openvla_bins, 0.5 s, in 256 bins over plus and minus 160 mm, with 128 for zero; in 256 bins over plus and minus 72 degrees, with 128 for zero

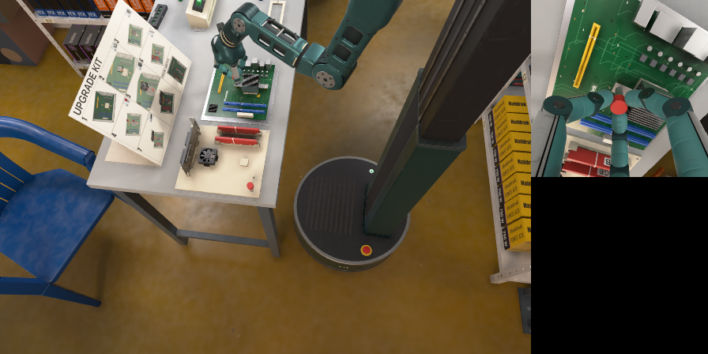R -99 -327 1151, 9 42 91, 97 17 -17, 17, tips 0 -17 152, 14 8 152, -15 9 152. Base. Camera 968, -9 -41 -91

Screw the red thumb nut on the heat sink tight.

128 128 128 120 90 41 34 128 128 129 128 129 128 128 129 128 128 128 128
